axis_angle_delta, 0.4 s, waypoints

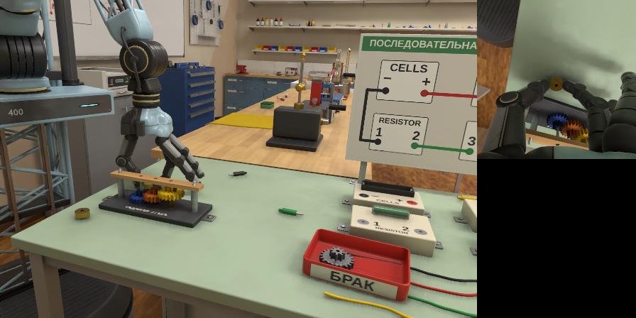R 558 86 846, -1 0 -100, 75 66 -1, 22, tips 0 -24 176, 30 118 162, 0 21 178, -30 117 164. Camera 1235 -385 1148, -62 73 -29, 76 65 3

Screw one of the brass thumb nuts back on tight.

position: 0.5 0.0 3.4; rotation: 0.00 0.00 1.00 16.7; gripper: 0.7; thumb: 0.0 1.0 -0.3; index: 0.0 -1.2 0.8; middle: 0.0 -1.4 -0.5; ring: 0.0 -1.2 0.8
